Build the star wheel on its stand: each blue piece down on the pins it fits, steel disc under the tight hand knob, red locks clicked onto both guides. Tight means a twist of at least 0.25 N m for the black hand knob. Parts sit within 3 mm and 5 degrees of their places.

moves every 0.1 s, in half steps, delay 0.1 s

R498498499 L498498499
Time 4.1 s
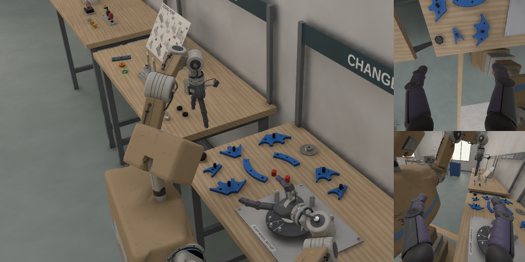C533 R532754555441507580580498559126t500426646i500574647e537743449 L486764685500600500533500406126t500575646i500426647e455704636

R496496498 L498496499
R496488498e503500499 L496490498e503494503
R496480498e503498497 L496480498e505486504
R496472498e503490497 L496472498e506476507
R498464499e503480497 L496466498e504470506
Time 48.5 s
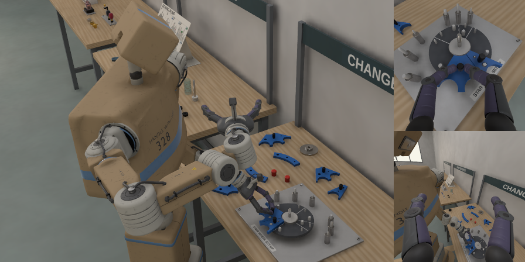C533 R513680556498507600600498503126t500426646i500574647e456684464 L546819606568569475466500406013t500517646i500487646e450768655

L504420541501496498500t500507500
L508410571499494497500t500502500
L512422602499492497500
L513444618499492497500e497502575
L515464627499490497500e500498603
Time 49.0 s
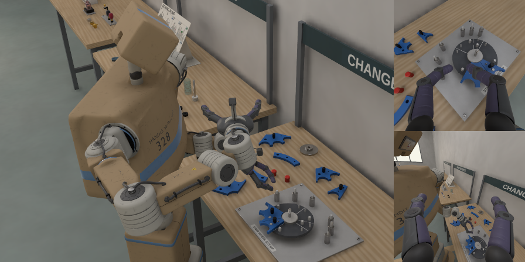C533 R513680556498507600600498503126t500426646i500574647e456684464 L548800622570568478470500405026t500522645i500479646e447768660

L515478632500490496500e503488622
L515490632500490496500
L514498629497490497500
L514504631497490497500
L512510630499490497500
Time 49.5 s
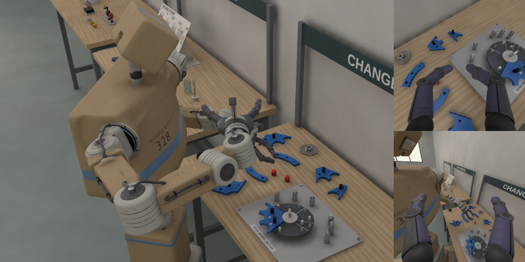C533 R513680556498507600600498503126t500426646i500574647e456684464 L553796656574565484479501402026t500521645i500479646e448763691

L513514628499490497500
L514518631498490499500
L515520627499490497500
L514524629499490497500e508468541
L513528628500490496500e513474534
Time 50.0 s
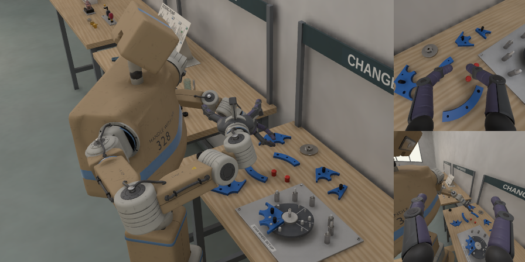C533 R513680557498507600600498503126t500426646i500574647e456684464 L558801689576564490487500401026t500521645i500479646e449752710

L513530628500490496500
L513534627500490496500
L513536622501490498500
L514544620501490498500
L512548615501490498500
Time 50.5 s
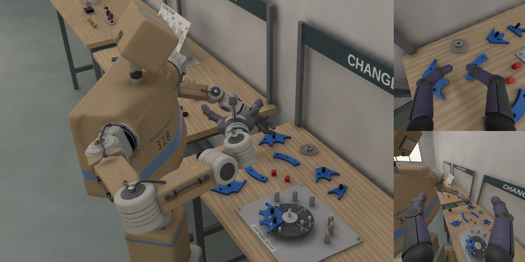C533 R513680557498507600600498502126t500426646i500574647e456684464 L563811722579561495495499400026t500521645i500479646e454748716

L508550595501492498500
L505544568501494498500
L502532540
L498522519502496501500
L496510505
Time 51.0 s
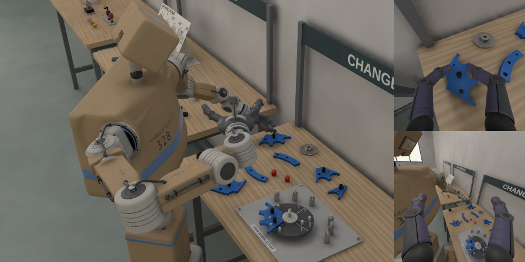C533 R513680557498507600600498502126t500426646i500574647e456684464 L566822741580560499499499400026t500521645i500479646e469748717

hold
hold
hold
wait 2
L497496497
hold
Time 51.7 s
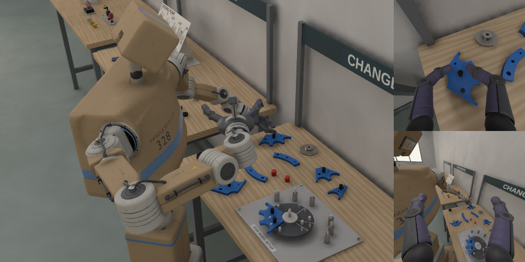C533 R513680557498507600600498503126t500426646i500574647e456684464 L565823742580560500500500400026t500521645i500479646e470749716

L497496497
hold
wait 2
L496510498
L496522498501500498500t500495501i500505501
L499530497t500498500i500502500
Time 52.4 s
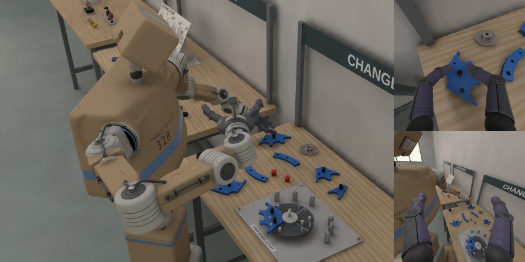C533 R513680557498507600600498503126t500426646i500574647e456684464 L565824741580560500500500400026t500521645i500479646e470749716

L498532499t500492497i500512496
L496522498t500495500i500505500
L496512498t500497501
Lt500502501i500499501
Lt500494497i500512495
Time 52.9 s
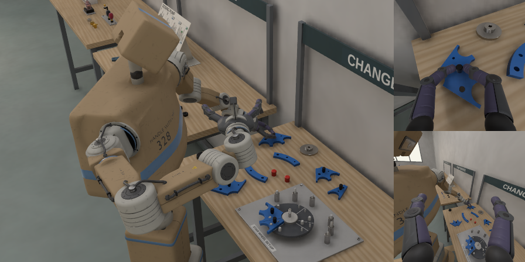C533 R513680557498507600600498503126t500426646i500574647e456684464 L565831741580560500500500400012t500515646i500486646e477751713

Lt500483492i500526487
Lt500479490i500529484
L499494497i500527486
L499478488t500481491
L498458475500502500500
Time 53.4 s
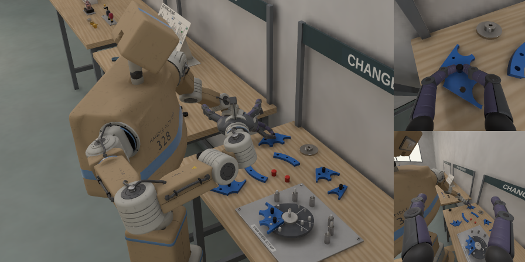C533 R513680557498507600600498503126t500426646i500574647e456684464 L565831741580560500500500400007t500513645i500489645e477751713

L495442447500504500500i500527485e425496510
L495434423501504498500e425496506
L494438405501506498500e434502495
L497444398499508497500e450506489
L498454396499508497500e463510484
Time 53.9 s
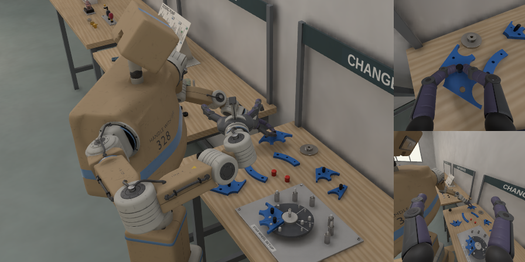C533 R513680557498507600600498503126t500426646i500574647e456684464 L564819727580560499498501400007t500513645i500489645e460751714

L496458395499506497500e471512481
L497462394500508500500
L495464393500508500500
L495466393499508497500
L495468393499508497500
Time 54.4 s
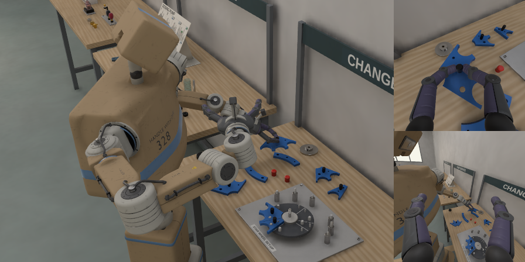C533 R513680557498507600600498503126t500426646i500574647e456684464 L564809700580560494492501400007t500513645i500489645e452754709

L496470391500508500500
L496472391500508500500
L498476392498506499500e507528455
L496478391498506499500
L496478391500508500500
